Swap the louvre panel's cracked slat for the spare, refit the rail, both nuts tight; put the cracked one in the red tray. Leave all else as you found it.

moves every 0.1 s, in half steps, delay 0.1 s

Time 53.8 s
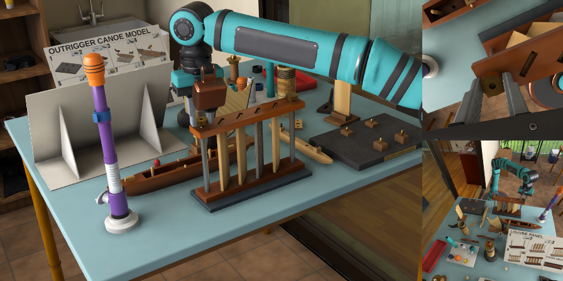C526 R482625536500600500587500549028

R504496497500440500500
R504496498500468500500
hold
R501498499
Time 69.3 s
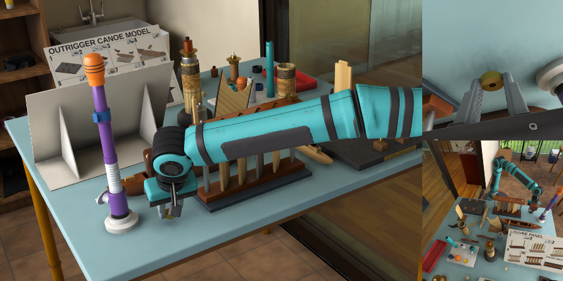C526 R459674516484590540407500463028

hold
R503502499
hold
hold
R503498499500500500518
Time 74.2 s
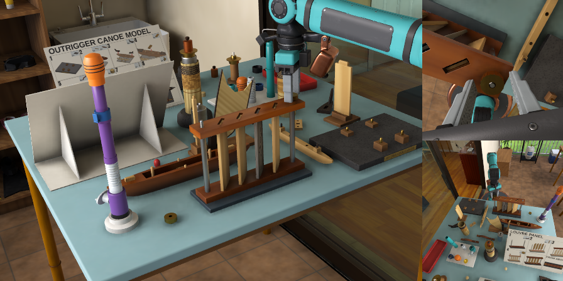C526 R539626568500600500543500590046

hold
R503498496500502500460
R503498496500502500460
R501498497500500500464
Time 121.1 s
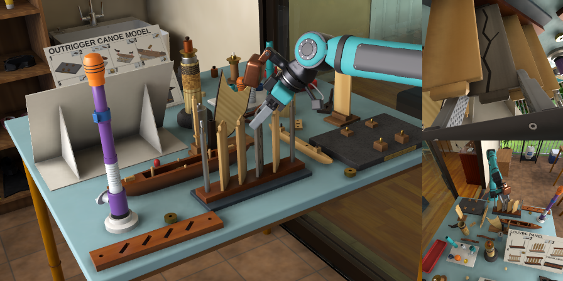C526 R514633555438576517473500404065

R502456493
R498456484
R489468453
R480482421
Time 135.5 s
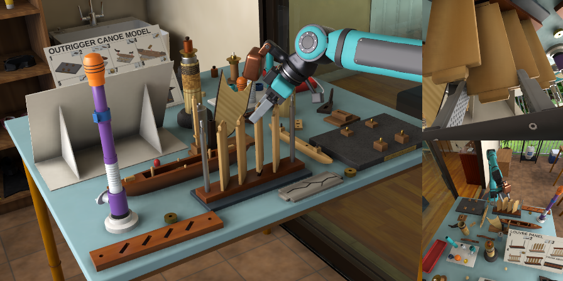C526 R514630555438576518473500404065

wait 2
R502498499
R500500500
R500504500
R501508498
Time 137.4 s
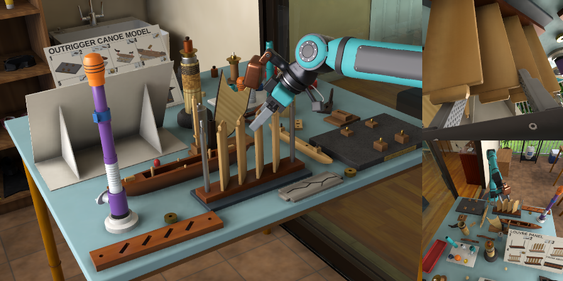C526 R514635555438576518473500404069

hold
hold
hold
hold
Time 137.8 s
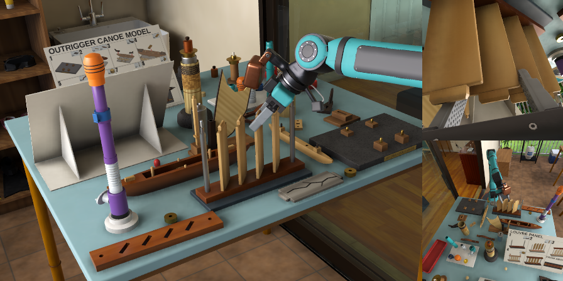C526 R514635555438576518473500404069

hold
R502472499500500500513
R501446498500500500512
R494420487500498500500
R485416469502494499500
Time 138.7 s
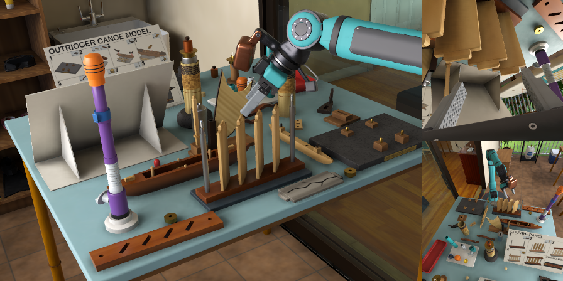C526 R507620544437577512482501402077

R417516375501468496500
R413528383502466496500
R409544392500464496500
R405560403498464496497
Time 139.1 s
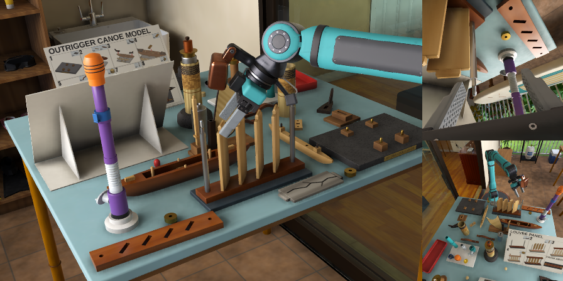C526 R492623523439579502501503400077

R403576416498464496497
R405584427498466498500
R405590433498466498500
R407592436496466497500
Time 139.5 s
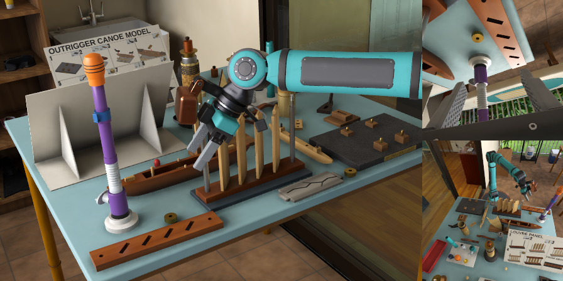C526 R473638507442581487525503403074

R410596440497468495500
R418596445497472497500
R442588460499478497500
R469572476
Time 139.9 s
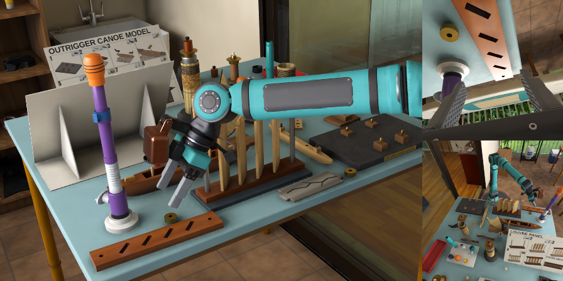C526 R459653499447582478540501408074

R490548489
R498528495
hold
hold
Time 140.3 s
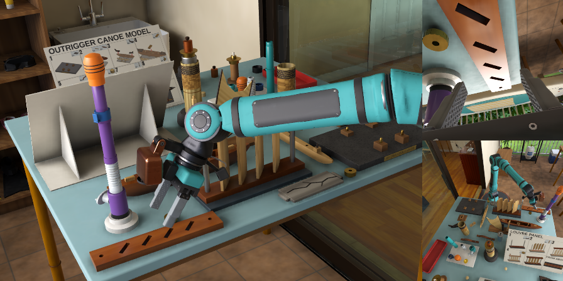C526 R457662497448582476543500410074

hold
R503498499
hold
R501502498
R494516495500498500500
R486532491
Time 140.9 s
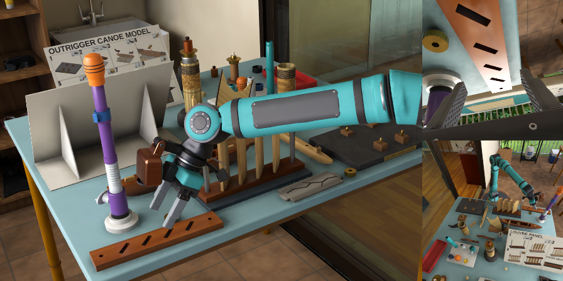C526 R456663497448582475543500410074

R481546489
R482550487
R487546489
R494540495
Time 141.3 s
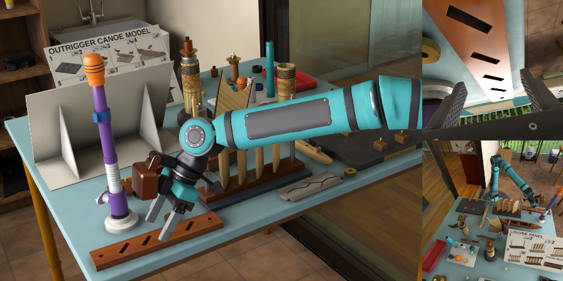C526 R453672495449582475544500410074

R499526497
R503516499
hold
hold
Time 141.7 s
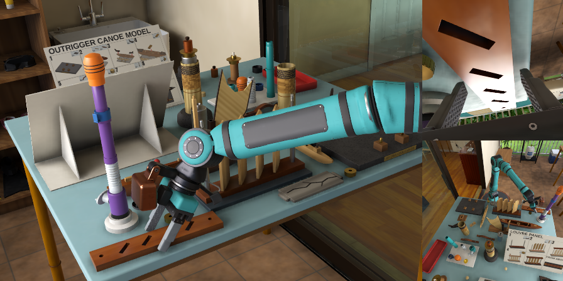C526 R452676495449582475544500410074

hold
R501496498500498500460
R501496498500498500460
R501498498500500500460
R504498497500500500490
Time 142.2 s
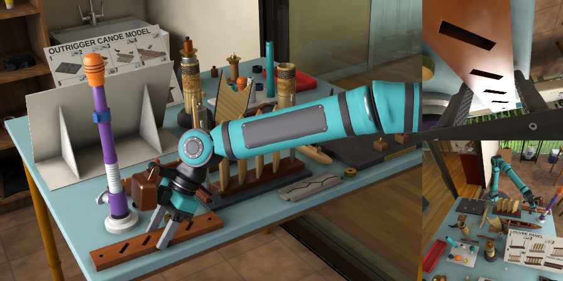C526 R452676495449582475544500410055

R504498497500500500490
R503498499500500500490
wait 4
R503472499
R509446500
R532416507
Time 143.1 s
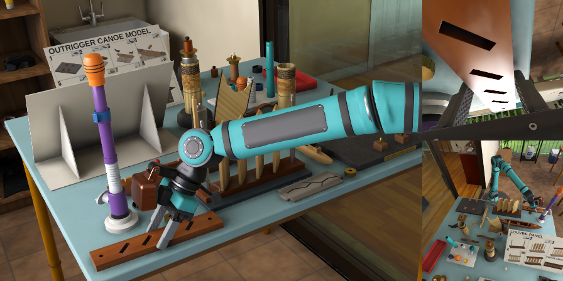C526 R452674495449582475544500410055

R559402516
R583396526499498502500
R599396531
R605400532500498500500
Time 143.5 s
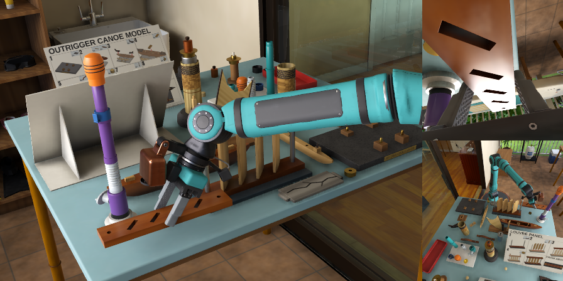C526 R460660497449582475544500410055

R608402534
R606402538501498498500
R604404546
R599408562500496500500
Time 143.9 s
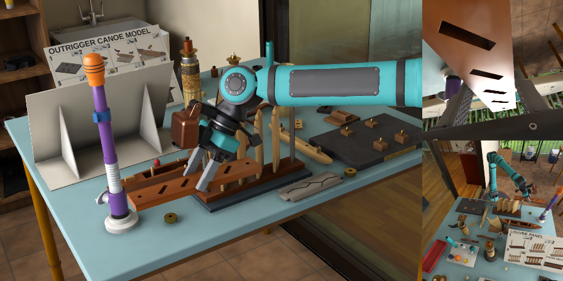C526 R481641505449582474546500411055

R591412576
R582420594
R571428605501498498500
R561438619
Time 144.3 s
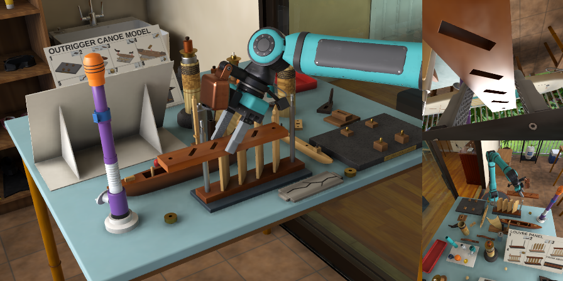C526 R494628516449581473547500412055

R553446626501498498500
R548452630
R542458623500498500500
R533482593
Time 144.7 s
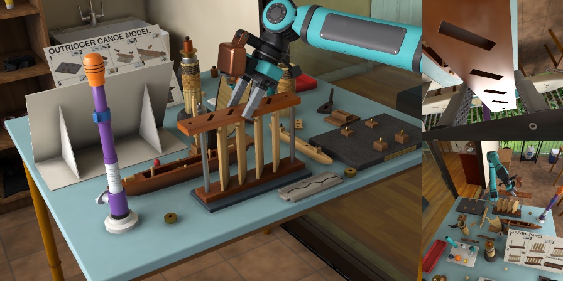C526 R505617540450582472548500412055

R522508560
R510520526
R506516510
R503508502
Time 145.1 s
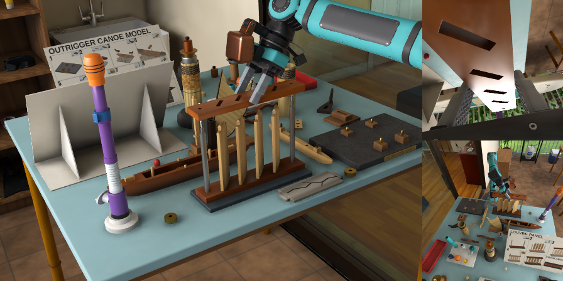C526 R508618551450582472549500413055

R503502499
hold
hold
hold
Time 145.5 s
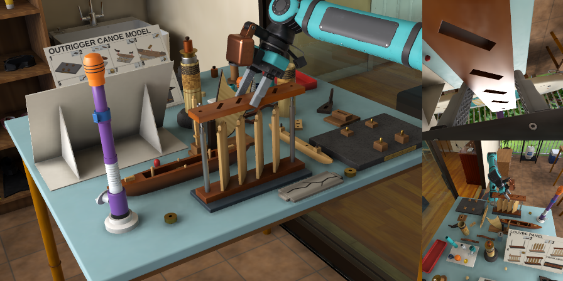C526 R508619551450582472549500413055

R503498499
R503500499
R503504499
R504508497
R504510497
R504510497
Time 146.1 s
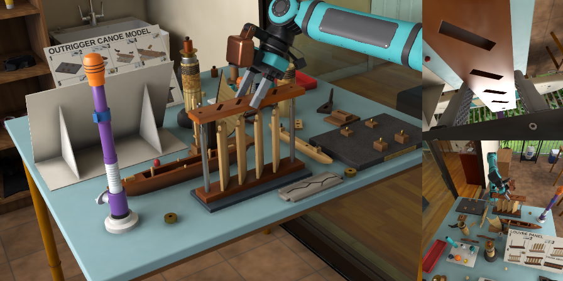C526 R509621551450582472549500413055

R501510498
R501510498
R501512498
R504512497
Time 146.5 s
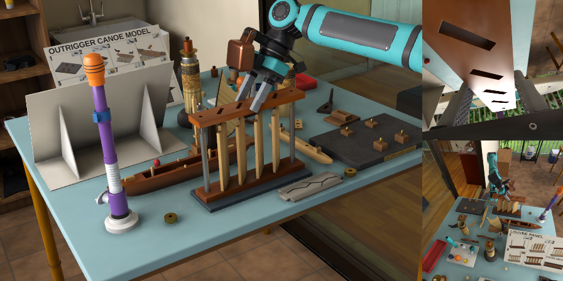C526 R508623551450582472549500413055

R504512497
R504510497
R503510499
R503510499
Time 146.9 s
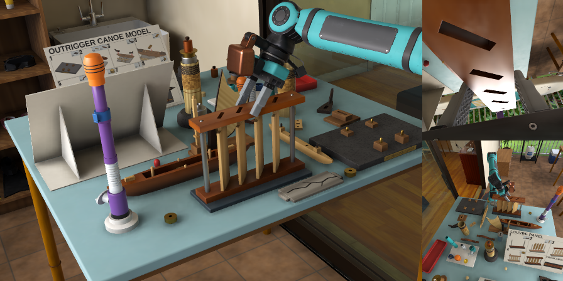C526 R508626551450582472549500413055

R503510499
R503510499
R503510499
R503510499
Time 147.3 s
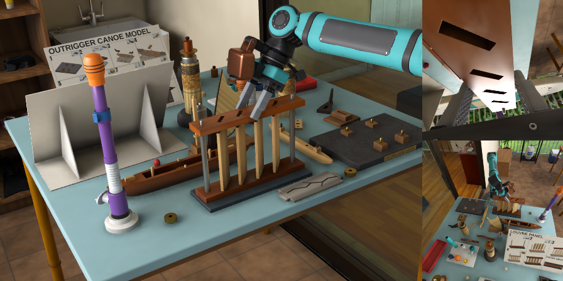C526 R508628551450582472549500413055

R504506497
hold
hold
R501496498
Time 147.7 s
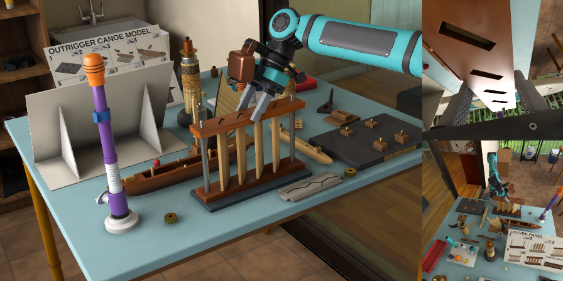C526 R509629551450582472549500413055

hold
hold
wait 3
R504498497501500498519
hold
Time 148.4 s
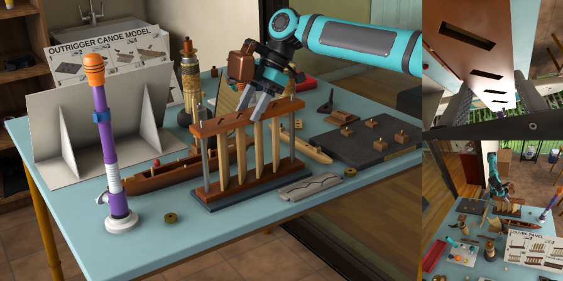C526 R508629551450582472549500413055

hold
hold
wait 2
R503472499
R498448495503498502497
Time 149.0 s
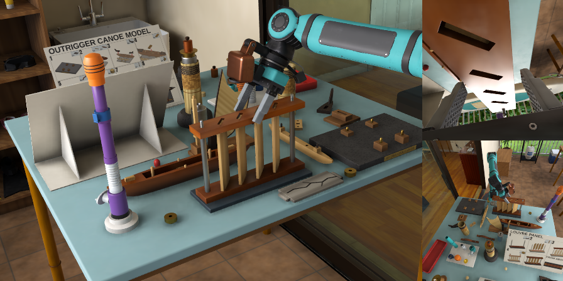C526 R508629551451582472549500413074

R480434478516484504500
R458442456533466507494
R431462432550446509500
R413480415563432511494
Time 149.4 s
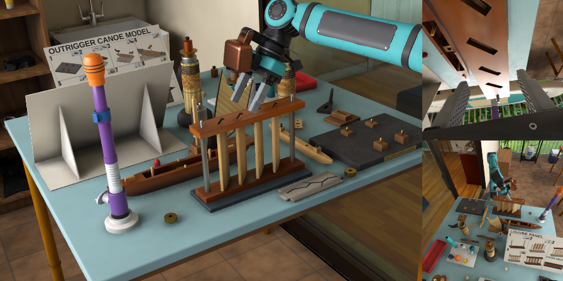C526 R505620548451584475556508417065

R401492404570424513500
R397496402573420513495
R397498402574420513500
R396498403573420514494
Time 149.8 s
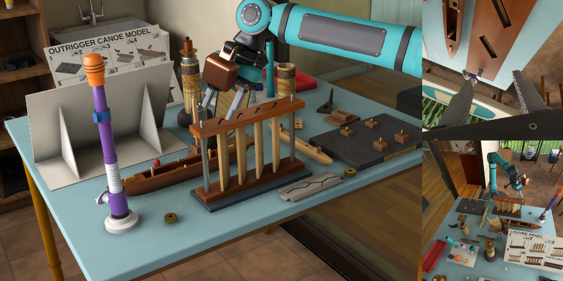C526 R486618531454588491584541465054

R396508405568420510500
R399526411563420502500
R413564432549426484500
R432600458534438467500
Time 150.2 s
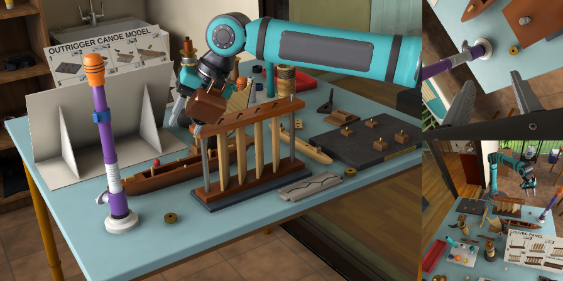C526 R470620516451587503586548519048

R458626488516456453500
R478638507504472444497
R492640518497482442500
R497634520494488445500
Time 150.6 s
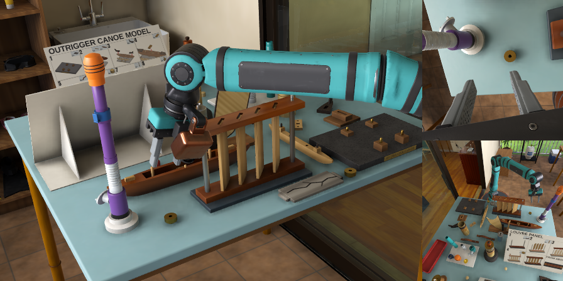C526 R460644513477597504583518552045

R499616516495492459500
R503590509497496476500
R505554503498498489500
R506526499
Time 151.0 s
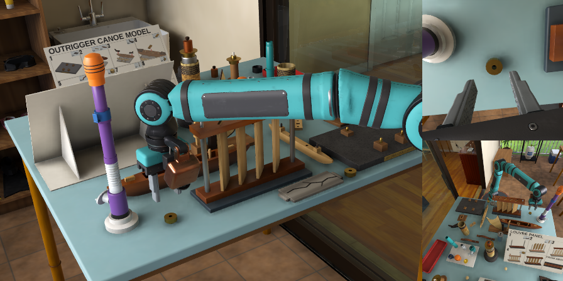C526 R459662515498600501583501556045

R501510498
hold
hold
hold
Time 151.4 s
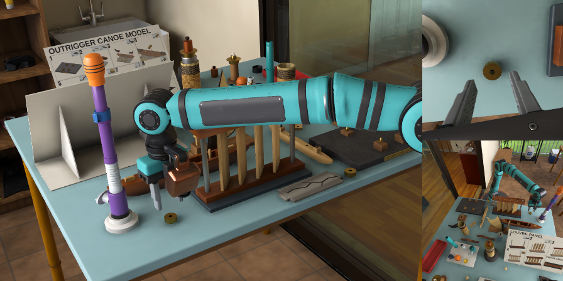C526 R460666515500600500582500557045

R504520498
R502542497
R502556497
R502550497
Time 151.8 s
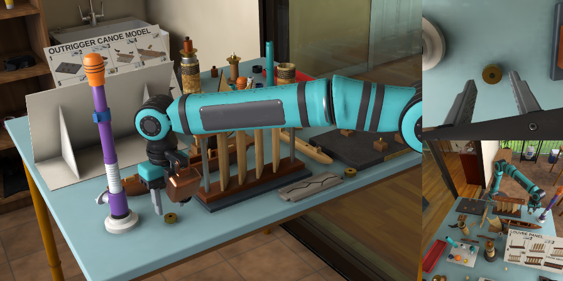C526 R460671515500600500582500557045

R504534498
R503520499
hold
hold
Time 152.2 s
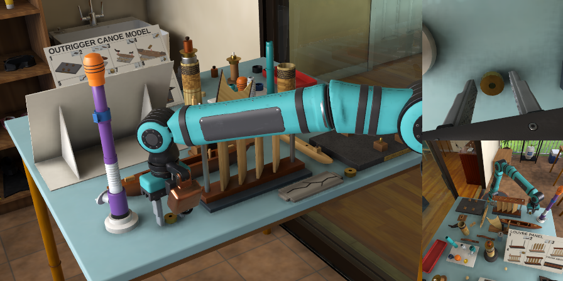C526 R460677515500600500582500557045

hold
R502496497500500500460
R502498497500500500460
R501498498500500500467
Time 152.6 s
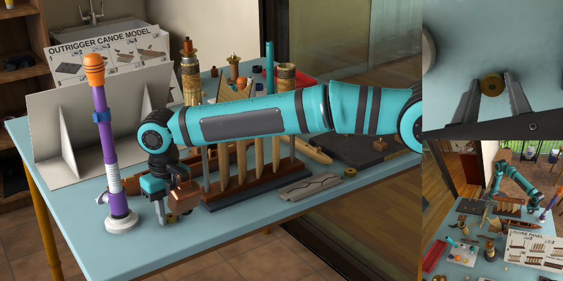C526 R460677515500600500582500557029

hold
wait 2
R503470499
R504438498
R504396498
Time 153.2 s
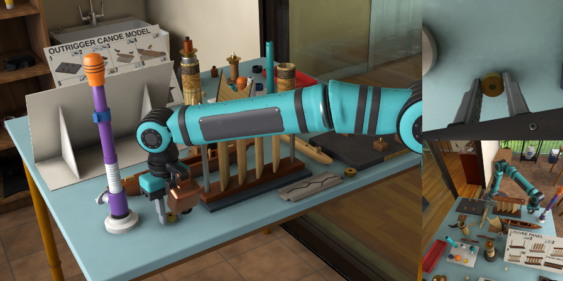C526 R460674515500600500582500557029

R504368498502498501500
R501350498502496501500
R504346501500496500500
R515348510500496500500
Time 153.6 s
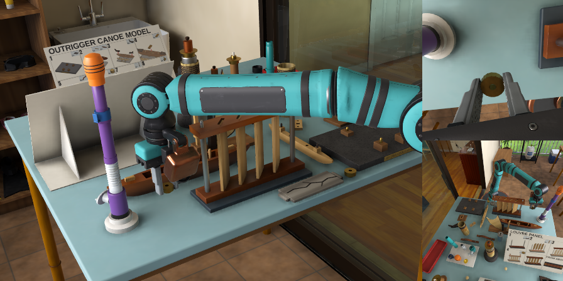C526 R460653515500600500582500558029

R531354525500496500500
R555368547500494500500
R573386566
R589406581500496500500
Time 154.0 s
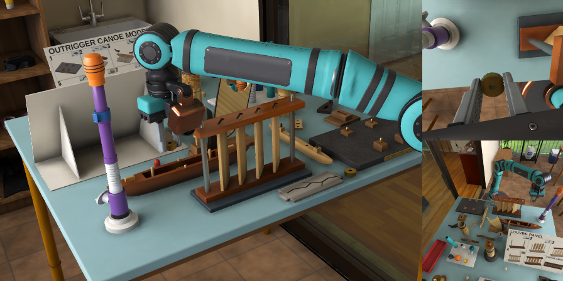C526 R467627522500600500580500561029

R594424584500496500500
R579458568
R554490545
R525512523
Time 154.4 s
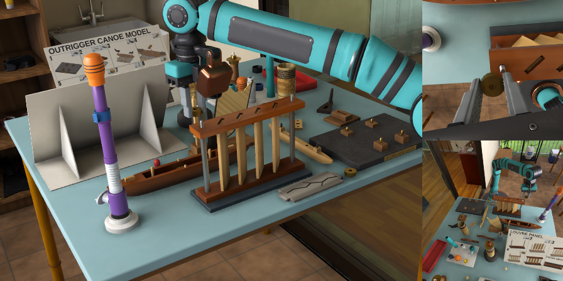C526 R480618534499600499578501562029

R511512509
hold
R504502498
hold
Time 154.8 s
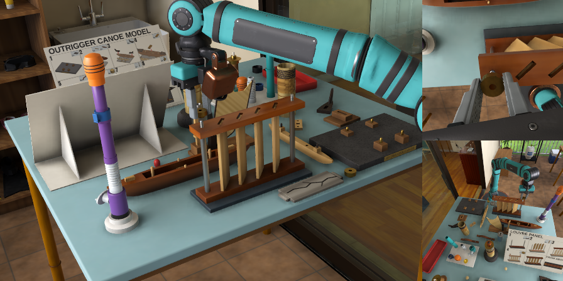C526 R482620536500600500578500562029

hold
hold
R501496498500498500500
R501498498500490500500
R501500498502482501500
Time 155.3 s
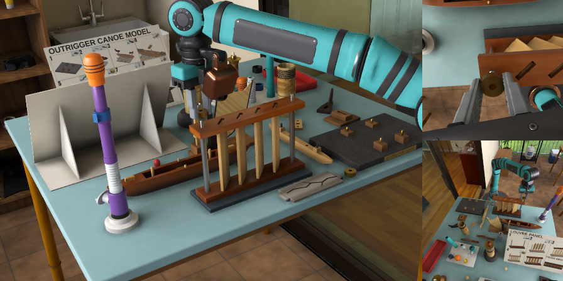C526 R482620536500600500578500563029

R503506497502484501500
R503508497
R503510497
R501510499
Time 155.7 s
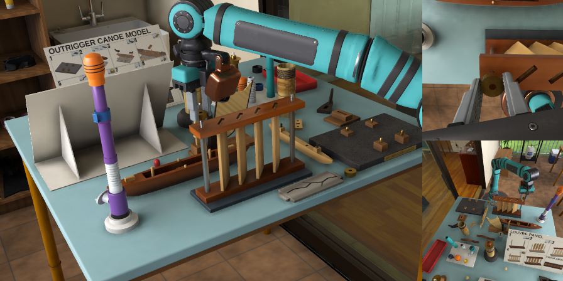C526 R482622536499600500573500569029

R504510498
R504510498
R504510498
R501510499
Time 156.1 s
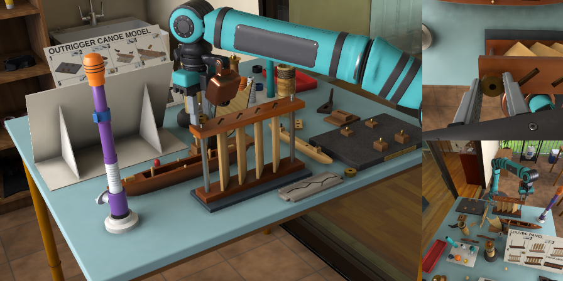C526 R482624536500600500573500569029

R501506499
hold
R503496497
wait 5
R503498500500544500500
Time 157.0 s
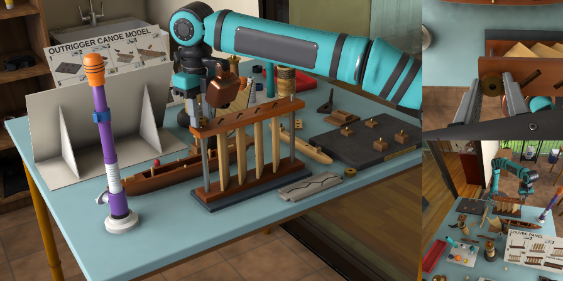C526 R482625536500600500573500569029

R503498500500590500500
R503498500500624500500
R503498499500632500500
R503498499500632500500
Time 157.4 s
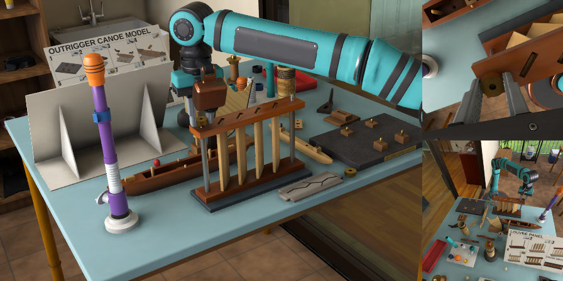C526 R482625536500600500597500523029

R504498499500634500500
R504498498500634500500
R504498499501634502500
R504498498501634502500
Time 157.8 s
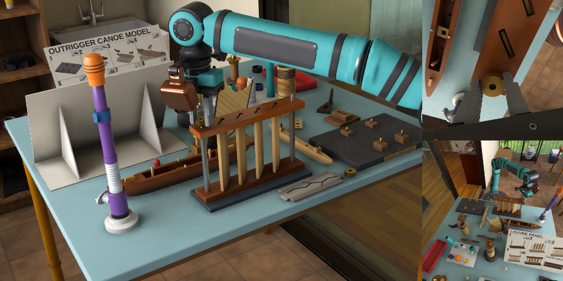C526 R482625536500600500578500437029

R504498499500634500500
R504498498500634500500
R504498497500634500500
R505498497499634502500
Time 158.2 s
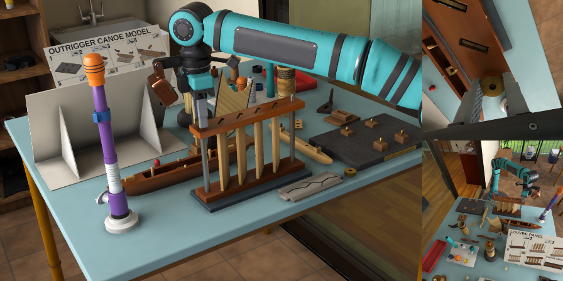C526 R482625536500600500508500400029

R504498498500634502500
R504498498500634500500
R504498499500634500500
R503498498500634500500
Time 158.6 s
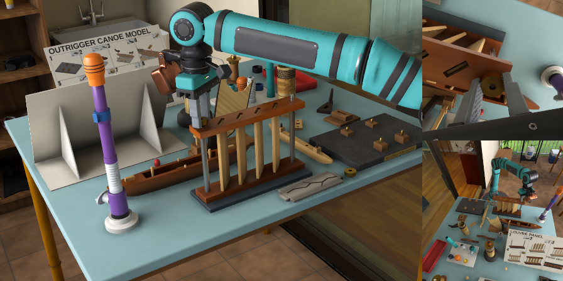C526 R482625536500600500441500419029

R503498497500634500500
R504498498500634500500
R503498497500632500500
R503498497500632500500
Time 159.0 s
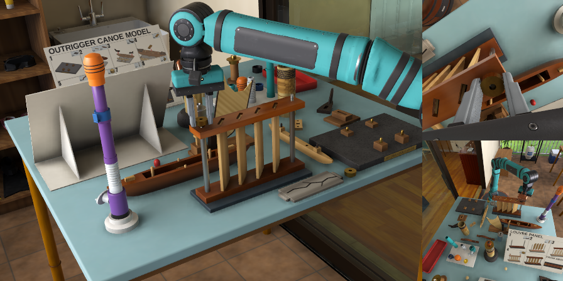C526 R482625536500600500401500488029

R504498498500634500500
R504498497500634500500
R504498499500634500500
R503498498500634500500
